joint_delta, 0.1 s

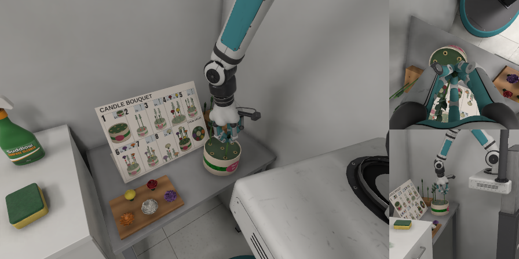R joints -13 31 125 -23 32 -38, 458 40 191, -4 -23 -97, 31 92 -23, 8, tips 0 -10 146, 12 -4 146, 8 11 146, -7 9 146, -9 -3 146. Torso joints 797. Camera 20 334 628, 73 -27 -62, -33 -94 2

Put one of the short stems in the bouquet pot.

R500507500496494505492t500516490i478508484m486481485r514481484l523507483
